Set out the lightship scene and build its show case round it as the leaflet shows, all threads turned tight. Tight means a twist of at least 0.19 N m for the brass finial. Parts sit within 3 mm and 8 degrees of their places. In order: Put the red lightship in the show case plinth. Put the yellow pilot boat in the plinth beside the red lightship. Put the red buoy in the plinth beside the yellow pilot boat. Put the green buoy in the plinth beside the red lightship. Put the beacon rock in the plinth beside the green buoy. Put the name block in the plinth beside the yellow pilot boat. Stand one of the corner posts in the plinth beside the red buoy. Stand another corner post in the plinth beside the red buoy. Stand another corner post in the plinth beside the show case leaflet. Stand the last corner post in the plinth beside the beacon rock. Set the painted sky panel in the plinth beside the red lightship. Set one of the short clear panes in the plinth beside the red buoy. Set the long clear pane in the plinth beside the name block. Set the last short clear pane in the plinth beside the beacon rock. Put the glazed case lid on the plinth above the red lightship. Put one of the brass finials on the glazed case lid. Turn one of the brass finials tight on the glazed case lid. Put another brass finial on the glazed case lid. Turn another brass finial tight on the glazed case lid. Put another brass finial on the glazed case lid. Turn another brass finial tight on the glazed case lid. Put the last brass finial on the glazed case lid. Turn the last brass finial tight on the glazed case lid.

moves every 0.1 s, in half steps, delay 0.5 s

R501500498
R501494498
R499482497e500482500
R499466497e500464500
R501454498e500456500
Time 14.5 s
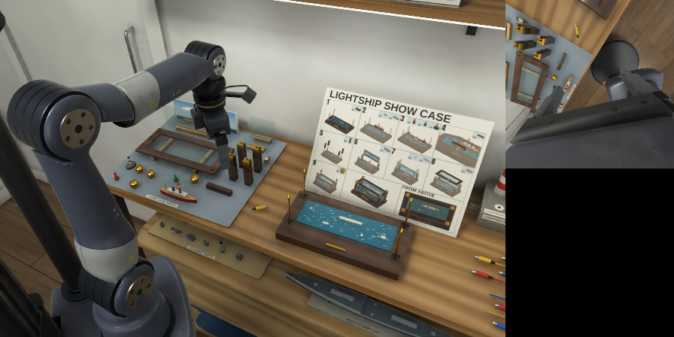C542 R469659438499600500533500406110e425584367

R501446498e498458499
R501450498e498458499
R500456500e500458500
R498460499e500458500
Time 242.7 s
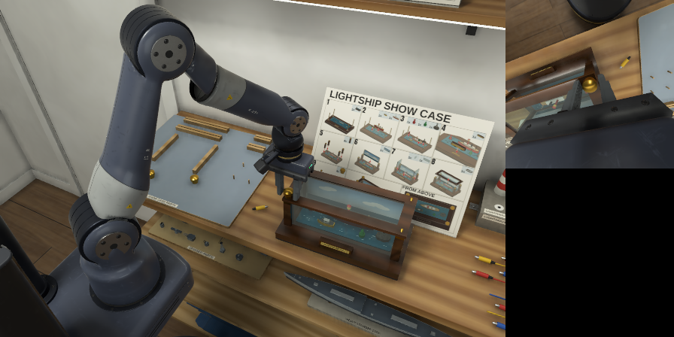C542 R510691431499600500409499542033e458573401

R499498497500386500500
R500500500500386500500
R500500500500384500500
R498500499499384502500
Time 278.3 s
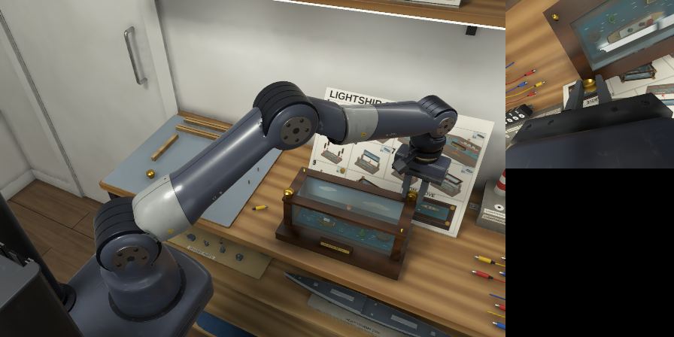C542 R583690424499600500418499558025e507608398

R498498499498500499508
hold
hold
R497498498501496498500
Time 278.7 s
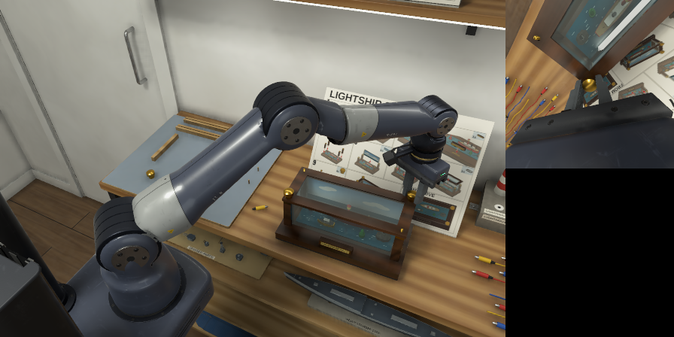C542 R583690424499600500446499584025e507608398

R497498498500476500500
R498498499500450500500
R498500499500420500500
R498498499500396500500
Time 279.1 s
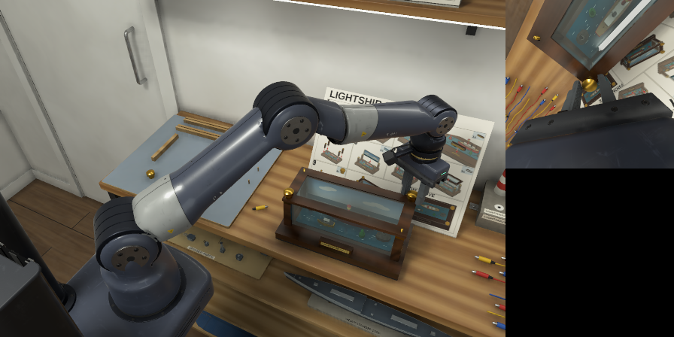C542 R583690424499600500446500584033e507608398

R498498499500386500500
R498498499502384501500
R498498499501386503500
R498498499500386500500
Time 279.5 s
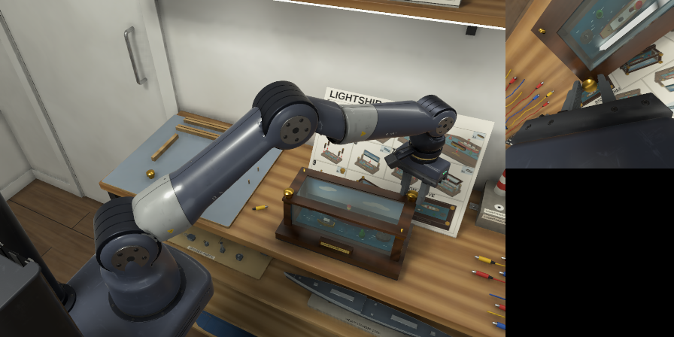C542 R583690424499600500431500573033e507608398

R498498499500386500500
R497498498500384500500
R498498499500386500500
R498498499500386500500
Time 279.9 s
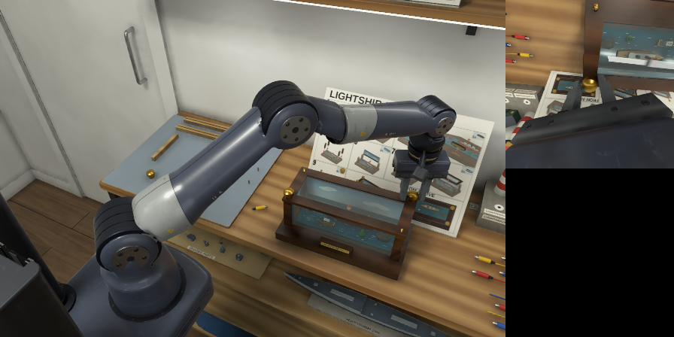C542 R583690424500600500400500498033e507608398

R498498499500384500500
R498498499500384500500
R498498499499386502500
R498498499499386502500
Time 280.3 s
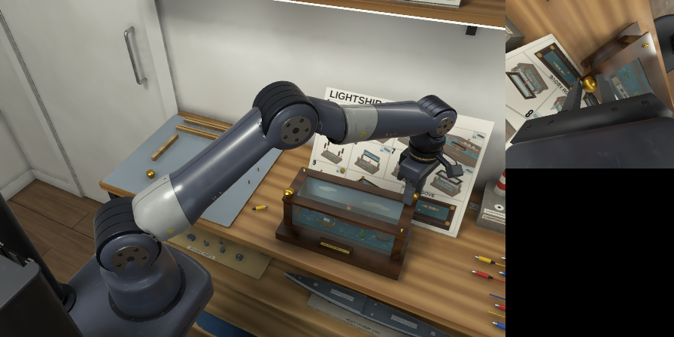C542 R583690424499600500437500423033e507608398

R498498499500386500500
R498498499500384500500
R498498499500386500500
R498500499500386500500
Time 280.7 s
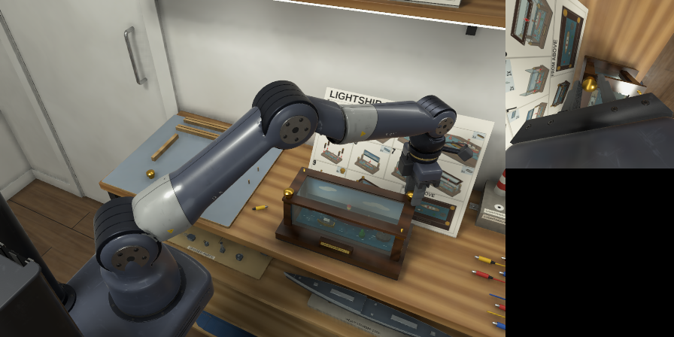C542 R583690424500600500519500402033e507608398

R497498498500386500500
R497498498500386500500
R498498499500386500500
R498498499499384502500
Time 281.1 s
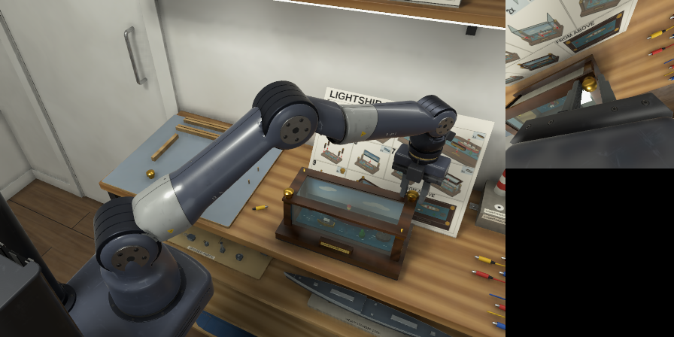C542 R583690424500600500587500451033e507608398

R498498499499384502500
R498498499500392500500
R498498499500412500500
R498498499500440500467
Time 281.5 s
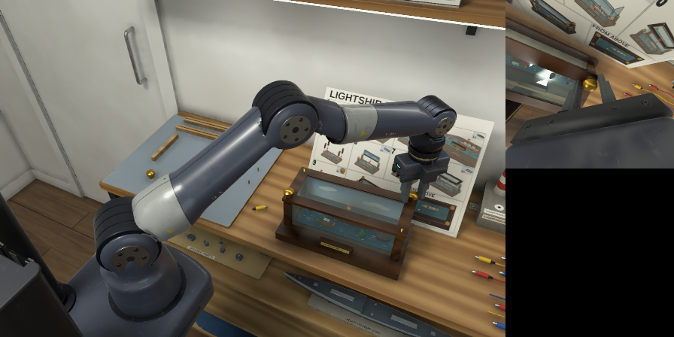C542 R583690424500600500594500535033e506608398

R497498501500468500500
R498498499
hold
R498498499500506500500
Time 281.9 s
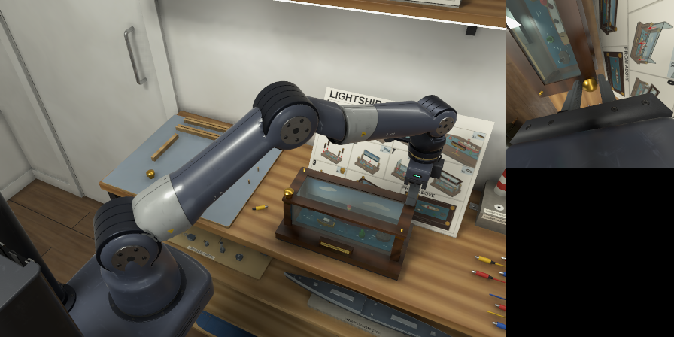C542 R583690424499600500535501594033e507608398

R498498499500526500500
R498498499501552498500
R498498499501580498500
R498498499501602498500
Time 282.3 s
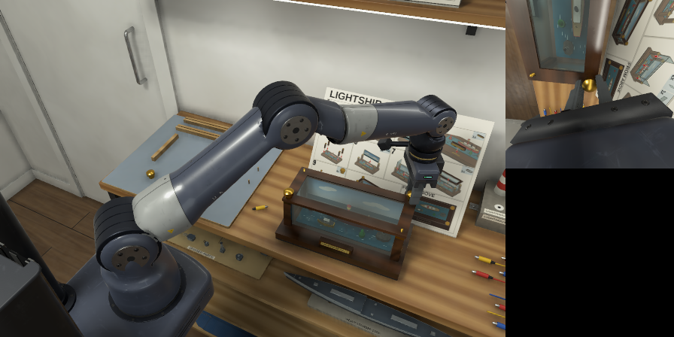C542 R583690424499600500506500600025e507608398

R498498499501612498500
R498498499501614498500
R498498499501616498500
R498498499501616498500
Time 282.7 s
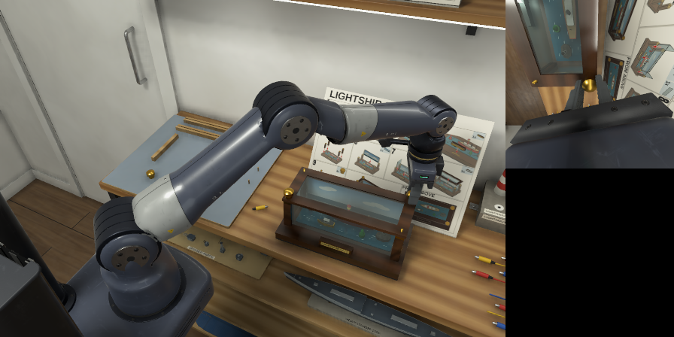C542 R583690424499600500526501597025e507608398

R498498499501614498500
R498498499501614498500
R498498499499614497500
R498498499498614499500
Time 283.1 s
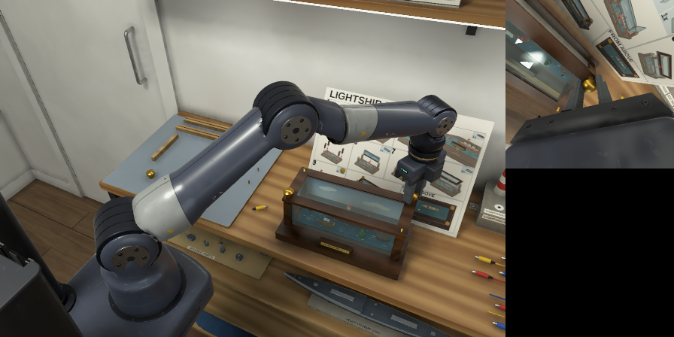C542 R583690424499600500588501547025e507608398

R498498499498616499500
R498498499499614497500
R498498499499616497500
R498498499498614499500
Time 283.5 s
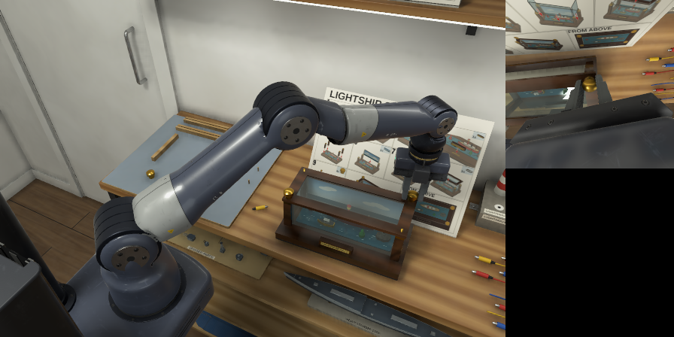C542 R583690424499600500596501473025e507608398

R498498499500614500500
R498498499500616500500
R498498499500614500500
R498498499500614500500
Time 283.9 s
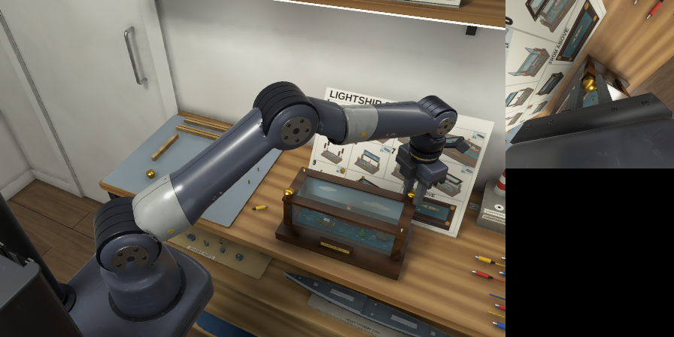C542 R583690424499600500531501405025e507608398

R498498499498614499500
R498498499498614499500
R498498499500614500500
R498498499501616498500
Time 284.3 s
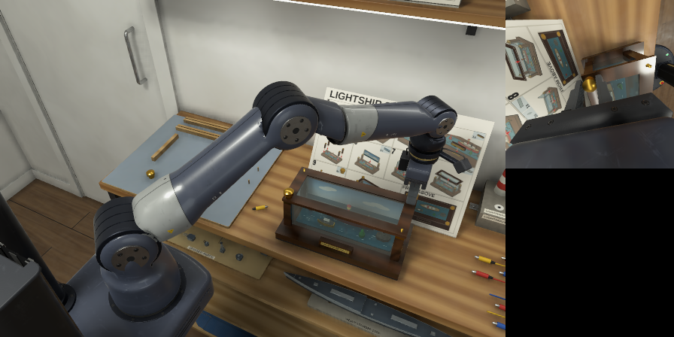C542 R583690424499600500456500410025e507608398

R498500499501616498500
R498500499500610500500
R498500499498588499500
R498498499498560499500
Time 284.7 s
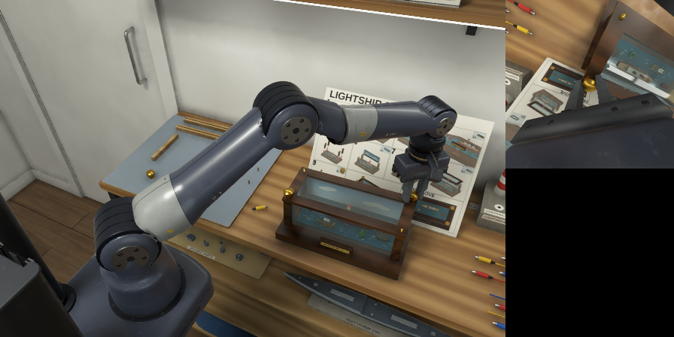C542 R583690424499600500401499486025e507608398

R498498499498530499500
hold
hold
R498498499500500500510
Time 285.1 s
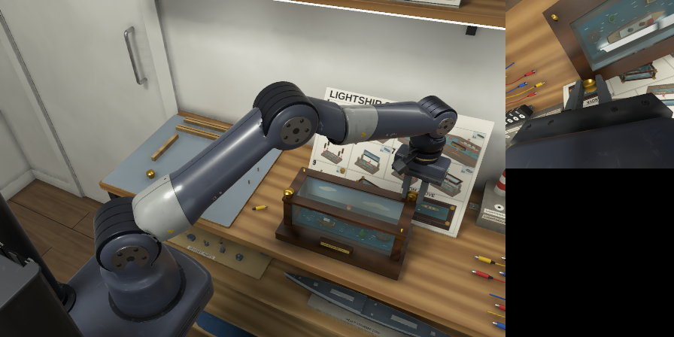C542 R583690424499600500419499558025e507608398

R498498499500500500508
R498500499498500499500
hold
R498498499500496500500
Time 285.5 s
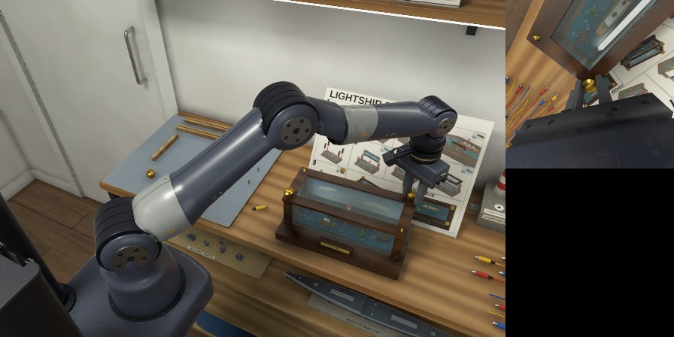C542 R583691424499600500446499584025e507608398

R497498498500476500500
R497498498500450500500
R498498499500418500500
R498498499500396500500
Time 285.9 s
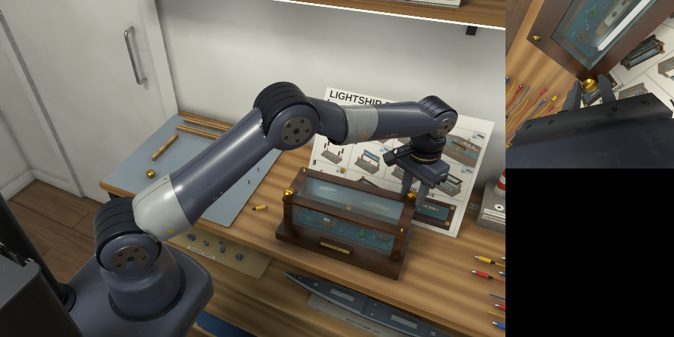C542 R583691424499600500446499584033e507608398

R498498499500388500500
R498498499500386500500
R498498499502384501500
R498498499502386501500
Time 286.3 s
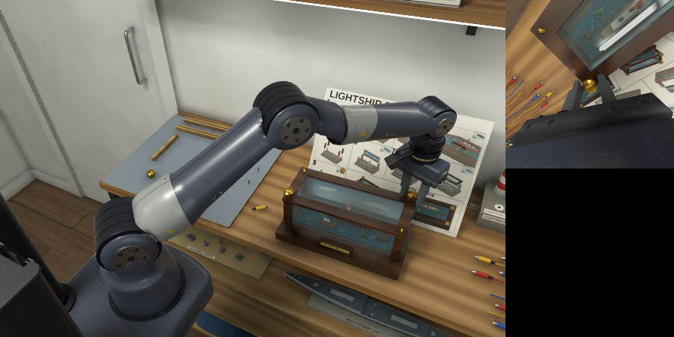C542 R583691424499600500431499572033e507608398

R498498499500386500500
R498498499500386500500
R498498499500386500500
R498498499500386500500
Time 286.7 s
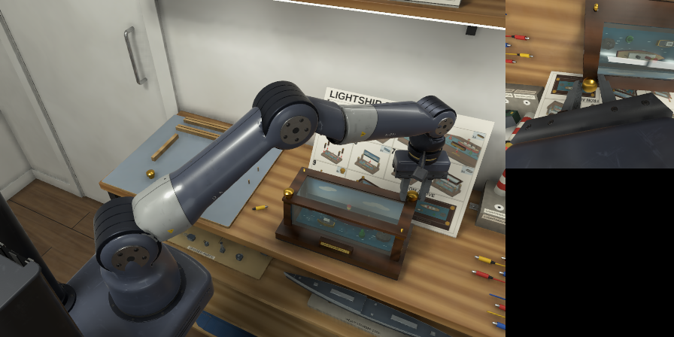C542 R583691424500600500400500498033e507608398

R498498499500386500500
R498498499499384502500
R497498498499386502500
R498498499500384500500
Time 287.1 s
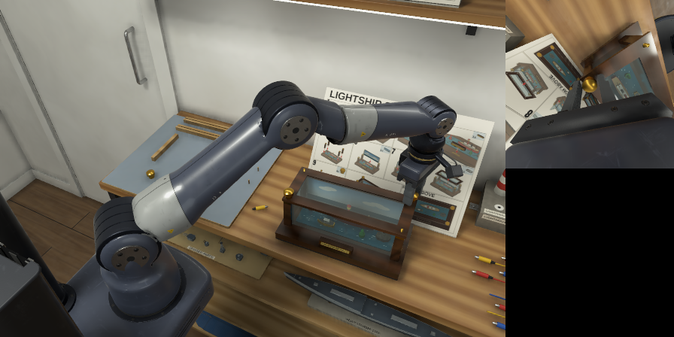C542 R583691424500600500437500422033e507608398

R498498499500386500500
R498498499500386500500
R498498499500386500500
R498498499500384500500
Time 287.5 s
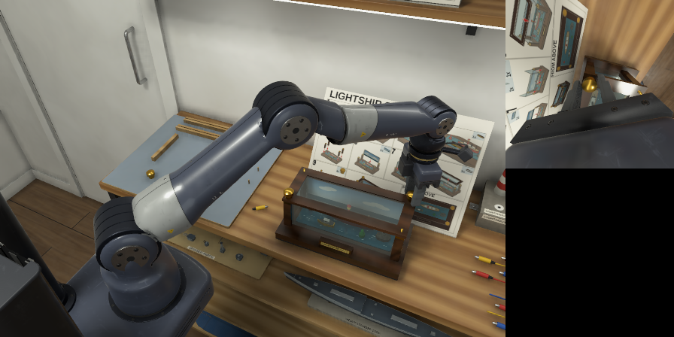C542 R583691424499600500518500402033e507608398

R498498499500386500500
R498498499500386500500
R498498499500384500500
R497498498500384500500
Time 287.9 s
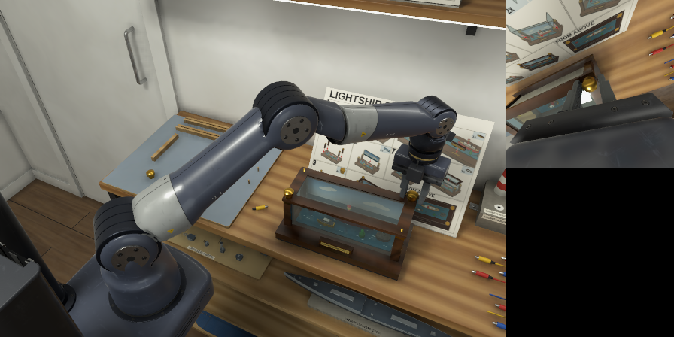C542 R583691424499600500587500451033e507608398

R497498498500386500500
R498498499500392500500
R498498499500412500500
R497498501500438500467
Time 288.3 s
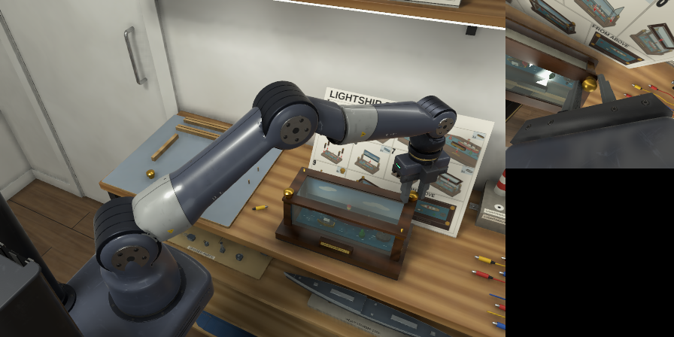C542 R583691424500600500594500535033e507608398

R498498499500468500500
hold
hold
R498498499500506500500
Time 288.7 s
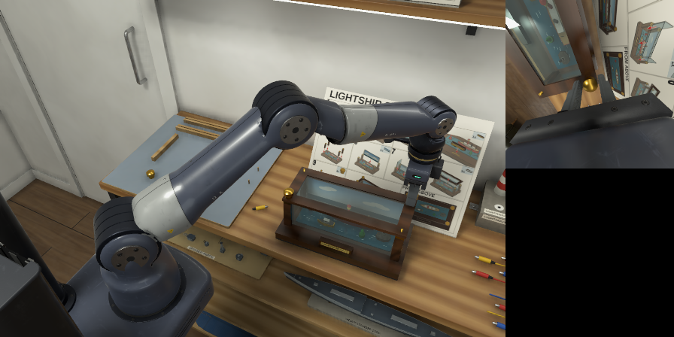C542 R583691424500600500535500594033e507608398

R498498499500526500500
R498498499500552500500
R498500499500580500500
R498500499500602500500
